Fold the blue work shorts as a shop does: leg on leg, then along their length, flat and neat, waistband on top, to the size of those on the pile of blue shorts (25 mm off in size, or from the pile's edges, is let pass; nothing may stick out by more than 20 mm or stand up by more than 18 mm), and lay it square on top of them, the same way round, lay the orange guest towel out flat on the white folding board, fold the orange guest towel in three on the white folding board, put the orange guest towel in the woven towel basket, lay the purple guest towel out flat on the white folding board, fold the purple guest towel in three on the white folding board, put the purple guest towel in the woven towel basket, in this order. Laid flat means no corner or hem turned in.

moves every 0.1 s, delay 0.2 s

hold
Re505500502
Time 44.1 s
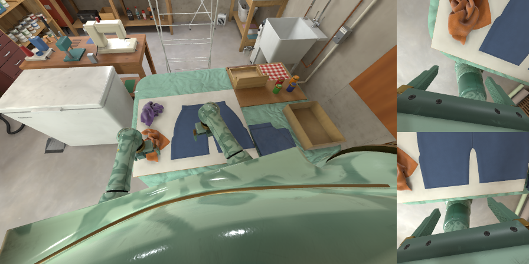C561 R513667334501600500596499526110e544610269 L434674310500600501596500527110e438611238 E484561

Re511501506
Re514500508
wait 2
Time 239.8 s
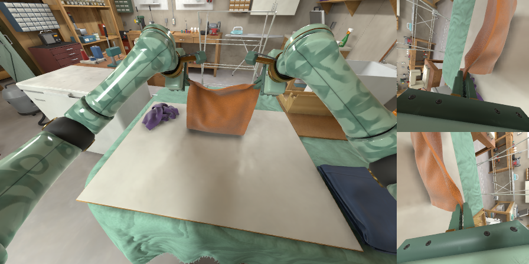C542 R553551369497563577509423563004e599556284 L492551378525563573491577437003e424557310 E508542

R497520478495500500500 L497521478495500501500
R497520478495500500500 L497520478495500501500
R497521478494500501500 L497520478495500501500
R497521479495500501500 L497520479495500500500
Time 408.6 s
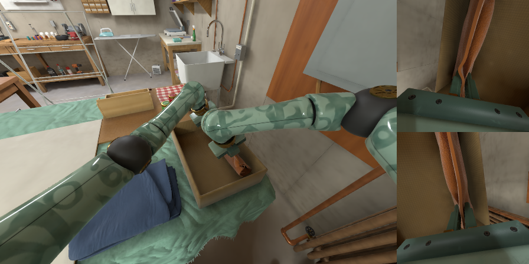C542 R535604335537589528582454535010e581535302 L518604373542589518418545465010e462561299 E500542

R490507495498500505500 L490507495498500505500
R490507495498500505500 L491507495498500505500
R490507495498500505500 L490507495498500505500
R491507496498500505500 L490507495498501505500
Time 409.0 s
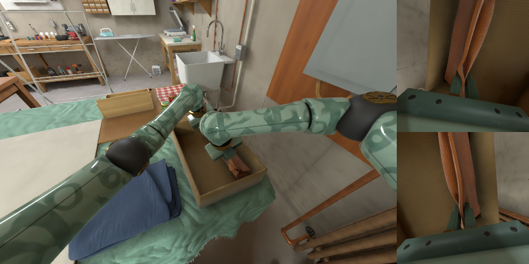C542 R530608333531592525585462536010e581538302 L514607371535592515415538464010e461563299 E500542

R492507496498500505500 L491507496498500505500
R495505497 L495505497498500504500
R498501498499500502500
R500499499
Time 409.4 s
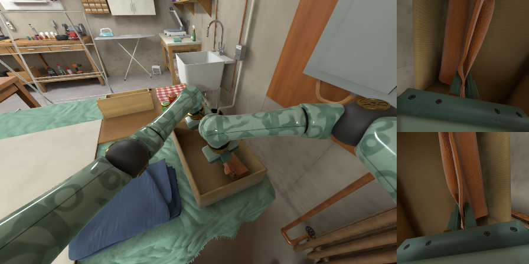C542 R527611332525594522587468537010e581541302 L510610370530595513413532463010e460565299 E500542

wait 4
L500499499
hold
hold
R496504498499500502500 L496503497499500502500
R492508496498500504500 L492508496498500504500
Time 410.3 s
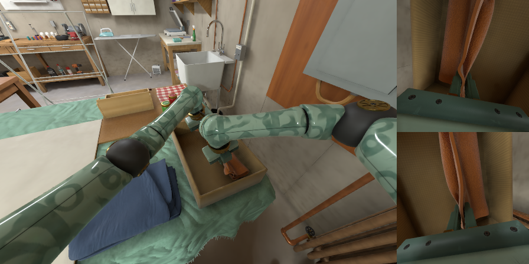C542 R526611331524595522587469538010e581542302 L510611370528595512412531463010e461564299 E500542

R491510496498500505500 L491510496498500506500
R492510496498501506500 L491510495498500506500
R493510495498500506500 L492509495498500505500
R493508496498500505500 L493509496498500505500
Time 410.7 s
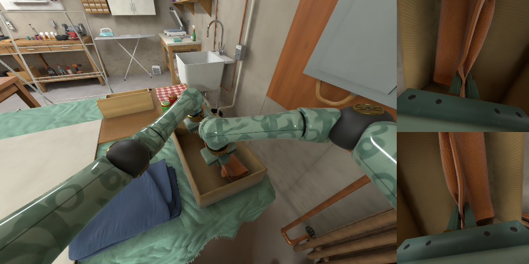C542 R524614331521596520588473538010e581544302 L508613369525596510411527462010e461564299 E500542

R493508496498500505500 L493508497498500505500
R494507497499500504500 L494507497498500504500
R495507497499500504500 L495506497499500504500
R495506497498500503500 L495505497499500503500
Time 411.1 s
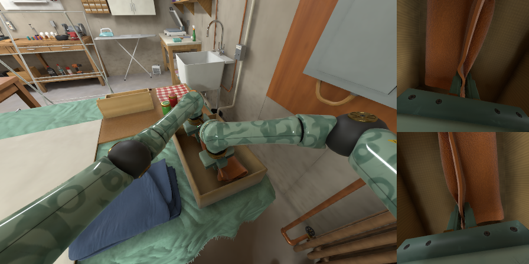C542 R520619329513598517590482539010e582549302 L504618367517598507410518461010e462564299 E500542

R497503499499500502500 L497503498499500502500
hold
hold
hold
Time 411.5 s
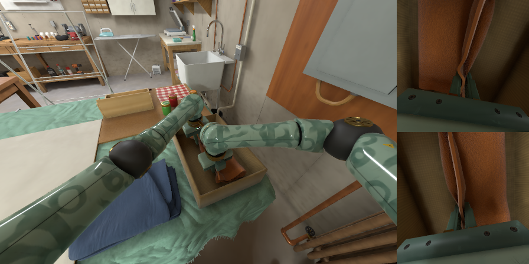C542 R519621328509598515591485539010e582551301 L502621366513599506409514461010e462564299 E500542

R499499499499500501510 L499500499499500501510
R498499498499500502500 L498500498499500502500
R498500498499500502500 L497499498
R498500498499500502510 L496499498499500502520
